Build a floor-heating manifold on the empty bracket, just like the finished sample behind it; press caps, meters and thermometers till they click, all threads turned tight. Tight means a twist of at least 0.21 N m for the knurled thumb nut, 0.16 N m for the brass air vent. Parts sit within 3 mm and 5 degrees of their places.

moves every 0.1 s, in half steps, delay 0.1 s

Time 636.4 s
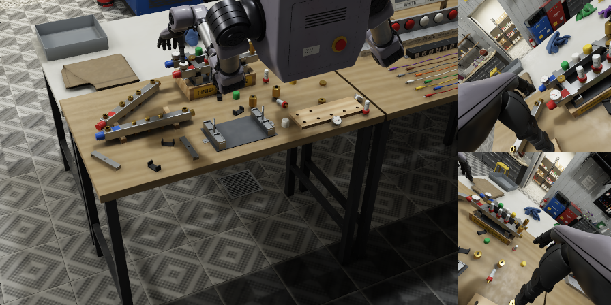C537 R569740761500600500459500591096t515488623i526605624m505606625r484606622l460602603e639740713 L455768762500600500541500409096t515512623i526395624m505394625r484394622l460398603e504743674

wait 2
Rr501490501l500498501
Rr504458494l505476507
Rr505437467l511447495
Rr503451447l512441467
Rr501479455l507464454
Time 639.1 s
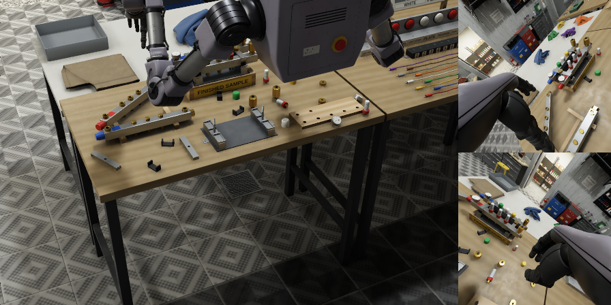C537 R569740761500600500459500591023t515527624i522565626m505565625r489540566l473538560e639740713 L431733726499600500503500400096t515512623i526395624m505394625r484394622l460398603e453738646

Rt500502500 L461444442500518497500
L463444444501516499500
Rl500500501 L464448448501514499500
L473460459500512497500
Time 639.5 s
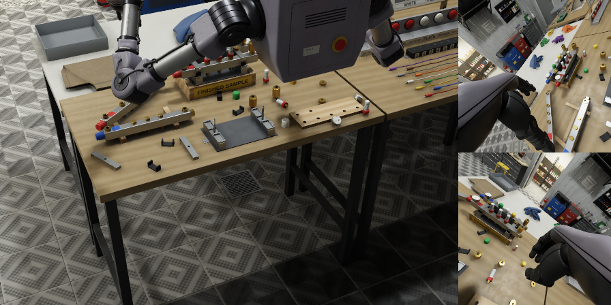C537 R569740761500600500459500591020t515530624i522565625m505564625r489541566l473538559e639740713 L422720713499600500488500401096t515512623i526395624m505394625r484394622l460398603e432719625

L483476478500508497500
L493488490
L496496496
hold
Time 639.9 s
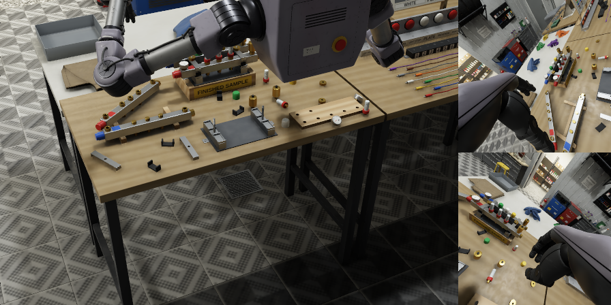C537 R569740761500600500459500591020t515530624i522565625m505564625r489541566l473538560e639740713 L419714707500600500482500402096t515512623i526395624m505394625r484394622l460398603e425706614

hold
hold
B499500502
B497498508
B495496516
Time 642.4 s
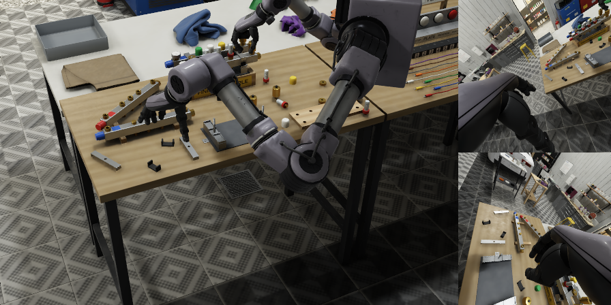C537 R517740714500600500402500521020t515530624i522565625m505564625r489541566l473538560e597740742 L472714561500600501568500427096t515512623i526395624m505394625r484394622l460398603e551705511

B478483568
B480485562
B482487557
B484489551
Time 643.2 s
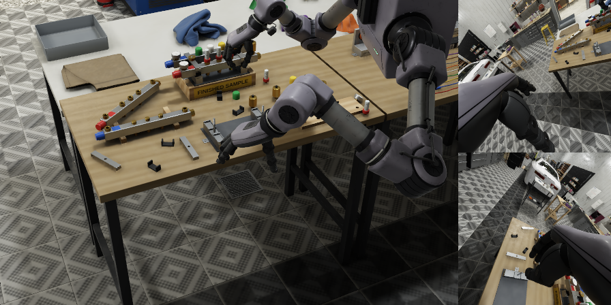C537 R512740690500600500401500489020t515530624i522565625m505564625r489541566l473538560e579740741 L518714530500600501588500452096t515512623i526395624m505394625r484394622l460398603e611705508

B496497511
hold
hold
hold
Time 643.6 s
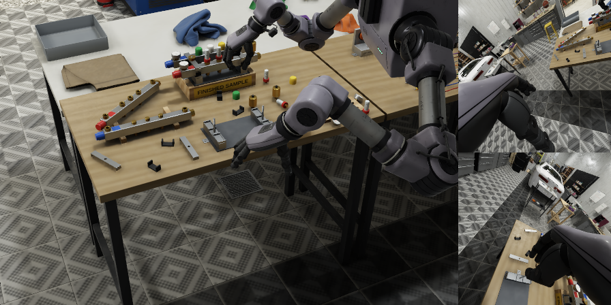C537 R512740686500600500401500484020t515530624i522565625m505564625r489541566l473538560e577740741 L525714527500600500590500457096t515512623i526395624m505394625r484394622l460398603e617705509

hold
hold
hold
R501500499497500500500
R504502493494500497500
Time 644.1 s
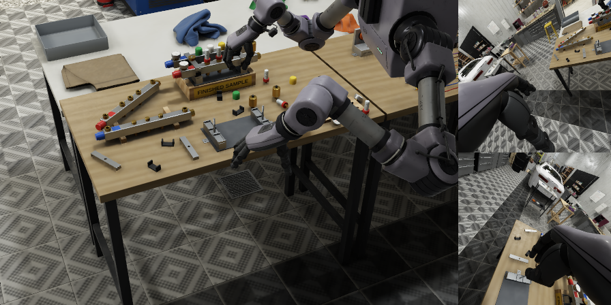C537 R512740686500600500401500484020t515530624i522565625m505564625r489541566l473538560e577740741 L525714527500600500590500457096t515512623i526395624m505394625r484394622l460398603e617705509

R508502486489502494500
R511502477482502493500
R514502474477502492500
R520502469472504489500
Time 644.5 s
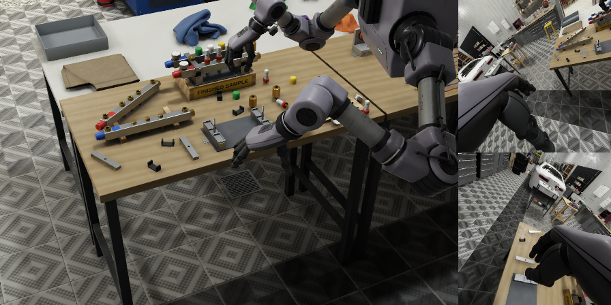C537 R514740683503600492401502485020t515530624i522565625m505564625r489541566l473538560e578740742 L525714527500600500590500457096t515512623i526395624m505394625r484394622l460398603e617705509

R522500463466506483500
R526496459462508479500
R531490457455510475500
R535484456450512471500
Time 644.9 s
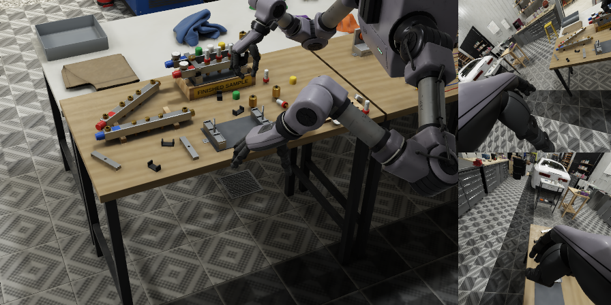C537 R519740675513594469401510488020t515530624i522565625m505564625r489541566l473538560e580740743 L525714527500600500590500457096t515512623i526395624m505394625r484394622l460398603e617705509

R538476456446516464500
R536466457443518455500
R534458463439520448500
R529448467436522440500
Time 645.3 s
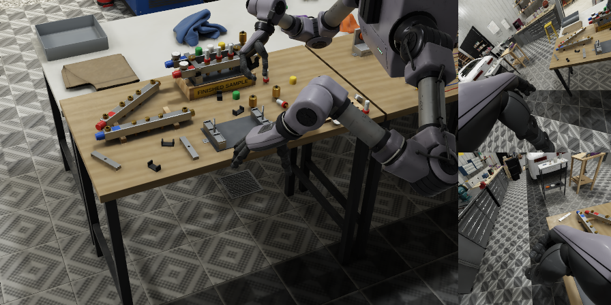C537 R527734664529569434405531491020t515530624i522565625m505564625r489541566l473538560e584740745 L525714527500600500590500457096t515512623i526395624m505394625r484394622l460398603e617705509

R524438476436524431500
R513428487433526423500
R501424501434528416500
R487422516433528406500
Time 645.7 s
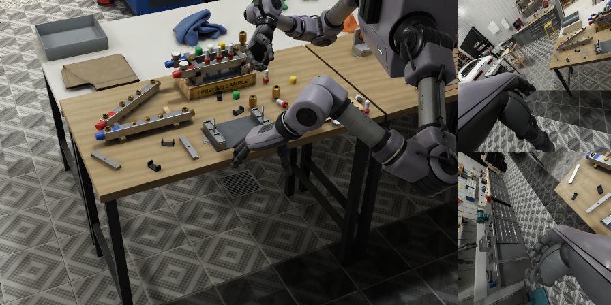C537 R532716658534506406433571480020t515530624i522565625m505564625r489541566l473538560e588739748 L525714527500600500590500457096t515512623i526395624m505394625r484394622l460398603e617705509

R471424530431526399500
R454432547430526392500
R438444563428522385500
R423460576428520382500
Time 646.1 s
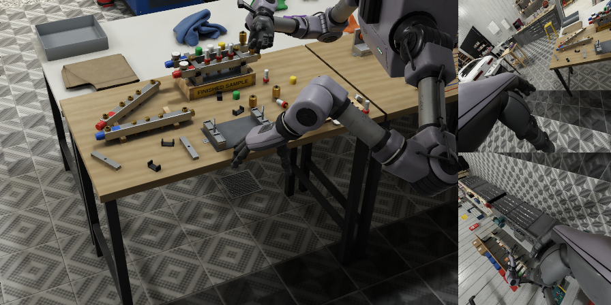C537 R524699666496447415488585448020t515530624i522565625m505564625r489541566l473538560e593737752 L525714527500600500590500457096t515512623i526395624m505394625r484394622l460398603e617705509

R405476591424524383500
R385498609420534393500
R371532628420546399500
R375574641424552403500
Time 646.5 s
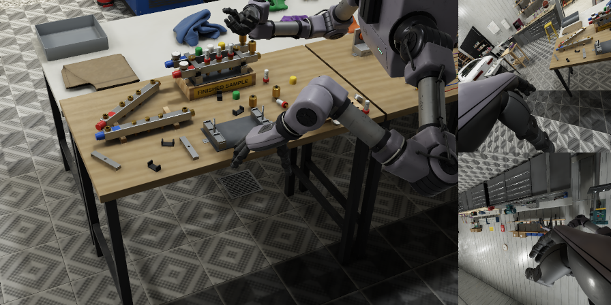C537 R500695688432440458527533410020t515530624i522565625m505564625r489541566l473538560e599736755 L525714527500600501590500457096t515512623i526395624m505394625r484394622l460398603e617705509

R390618650427556400500
R416656642428554399500
R447690633431554396500
R483704615438550400500
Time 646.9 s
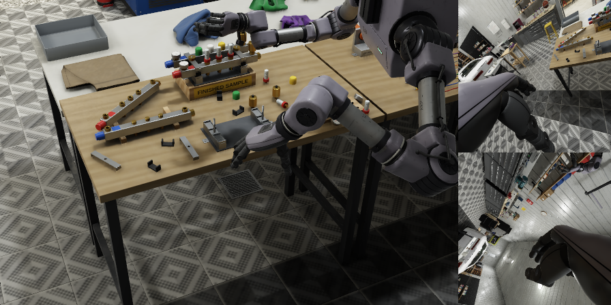C537 R477723720400498509492473404020t515530624i522565625m505564625r489541566l473538560e605736756 L525714527500600500590500457096t515512623i526395624m505394625r484394622l460398603e617705509

R505692598451544410500
R513654578470532428500
R518622565482520441500
R525602552487514445500
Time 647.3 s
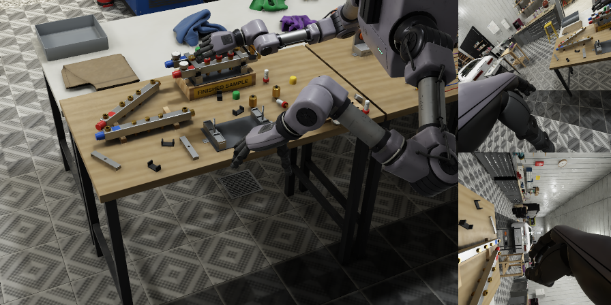C537 R479763741423558526447464423020t515530624i522565625m505564625r489541566l473538560e608736757 L525714527500600500590500457096t515512623i526395624m505394625r484394622l460398603e617705509

R533592541488508446500
R538582529487504451500
R544572521485500455500
R547556512487498459500
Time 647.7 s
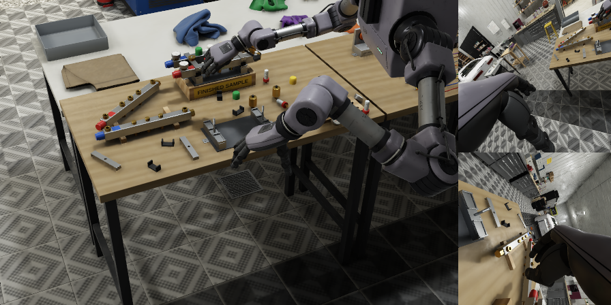C537 R487783749451584522433479429020t515530624i522565625m505564625r489541566l473538560e606732761 L525714527500600500590500457096t515512623i526395624m505394625r484394622l460398603e617705509

R545544505487496462500
R544536501484494465500
R540526497484494470500
R538518495486494475500
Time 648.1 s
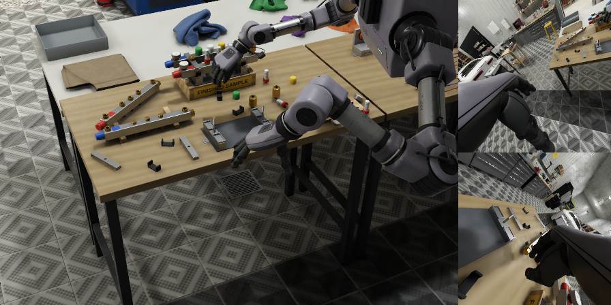C537 R497792749472595513431489428020t515530624i522565625m505564625r489541566l473538560e604727764 L525714527500600500590500457096t515512623i526395624m505394625r484394622l460398603e617705509

R535514493486492478500
R530508493489492480500
R524504493489494483500
R521502493490496487500
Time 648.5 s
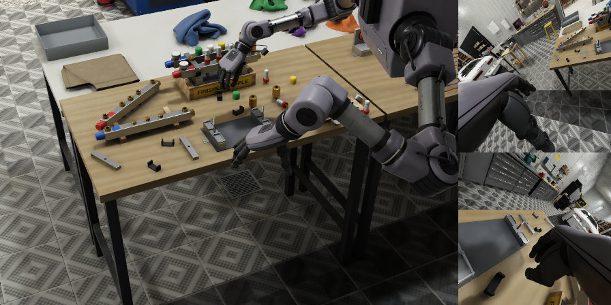C537 R506795747489599501434494426020t515530624i522565625m505564625r489541566l473538560e602724767 L525714527500600500590500457096t515512623i526395624m505394625r484394622l460398603e617705509

R516500496493496490500
R513500496496496493500
R506500497496498496500
hold
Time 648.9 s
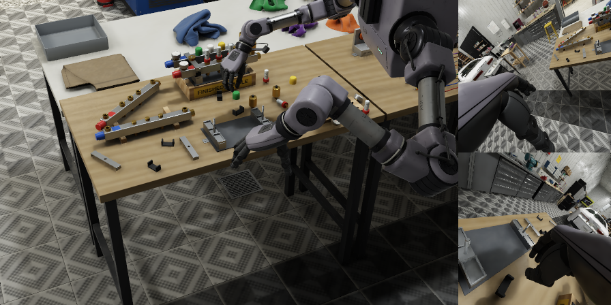C537 R509795746495600496435494424020t515530624i522565625m505564625r489541566l473538560e602723768 L525714527500600500590500457096t515512623i526395624m505394625r484394622l460398603e617705509

hold
R500508500
R500518500
R500542500
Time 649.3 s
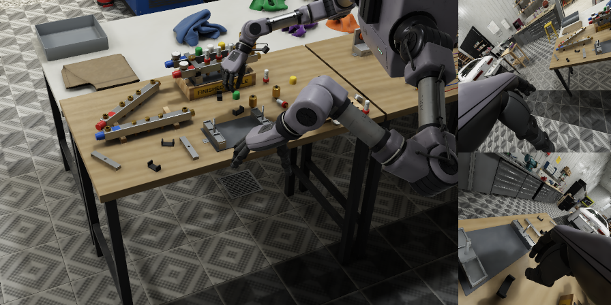C537 R509797746496600495435494424020t515530624i522565625m505564625r489541566l473538560e601723768 L525714527500600500590500457096t515512623i526395624m505394625r484394622l460398603e617705509

R500562500
R501572499
R500570500
R500552500
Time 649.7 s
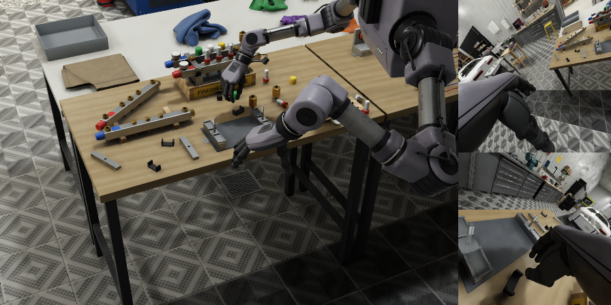C537 R509810746496600495435493424020t515530624i522565625m505564625r489541566l473538560e600732760 L525714527500600500590500457096t515512623i526395624m505394625r484394622l460398603e617705509

R500530500
R500512500
hold
hold
